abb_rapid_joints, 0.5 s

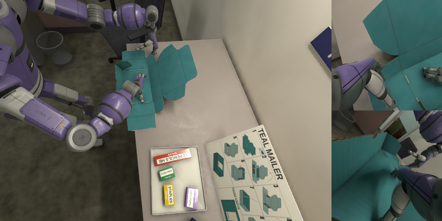R joints 70 37 -73 93 64 -39 -44, 499 -36 -3, 34 0 -94, 6 100 3, 96, tips 15 -37 105, 21 130 107, 4 130 108, -13 130 105. L joints 71 17 -20 57 38 -103 19, 539 188 58, -66 -24 -71, -73 -1 68, 96, tips 15 12 123, 21 -107 124, 4 -106 126, -12 -107 121. Torso joints 455. Base. Camera 480 -537 810, 15 40 -91, 98 -16 9
T_ROB_R: MoveAbsJ [69.5,36.6,-73.2,93.3,64.5,-39.2,-43.9], vmax, fine, tool0;
T_ROB_R: g_MoveTo 96.0;
T_ROB_R: Set_thumb [14.6,-37.3,104.7];
T_ROB_R: Set_index [21.0,129.8,106.9];
T_ROB_R: Set_middle [4.0,130.1,108.2];
T_ROB_R: Set_ring [-12.6,130.5,104.8];
T_ROB_L: MoveAbsJ [71.4,16.6,-20.4,56.5,38.1,-103.3,19.1], vmax, fine, tool0;
T_ROB_L: g_MoveTo 96.0;
T_ROB_L: Set_thumb [15.5,11.9,122.7];
T_ROB_L: Set_index [20.8,-106.8,123.8];
T_ROB_L: Set_middle [4.0,-106.0,125.6];
T_ROB_L: Set_ring [-12.4,-106.6,121.4];
Set_torso [455.0];
Set_base [0.0,0.0,0.0];

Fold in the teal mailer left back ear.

T_ROB_R: MoveAbsJ [69.2,36.4,-73.5,92.5,64.6,-38.9,-44.6], vmax, fine, tool0;
T_ROB_R: Set_thumb [18.1,-34.6,107.2];
T_ROB_R: Set_index [25.0,124.7,110.6];
T_ROB_R: Set_middle [3.9,130.1,108.2];
T_ROB_R: Set_ring [-12.7,130.5,104.7];
T_ROB_L: MoveAbsJ [59.3,24.6,-25.1,91.5,43.3,-108.0,36.5], vmax, fine, tool0;
T_ROB_L: Set_thumb [15.4,11.3,123.2];
T_ROB_L: Set_index [21.4,-105.1,124.7];
T_ROB_L: Set_middle [4.1,-105.7,125.5];
T_ROB_L: Set_ring [-12.3,-106.4,121.4];
Set_torso [454.1];
